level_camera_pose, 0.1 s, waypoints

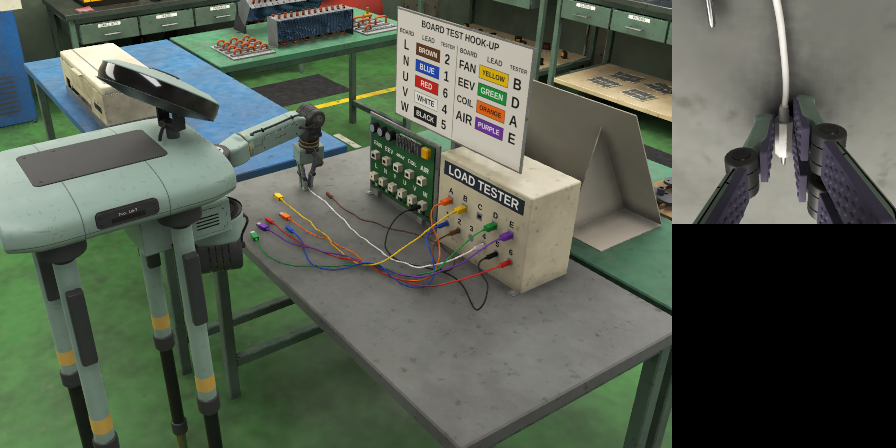R -112 1029 2119, -8 98 17, -89 0 -45, 12. Base. Camera 1900, -1 49 87, 100 2 0
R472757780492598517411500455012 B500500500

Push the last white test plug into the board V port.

R472754780492598517411500454000
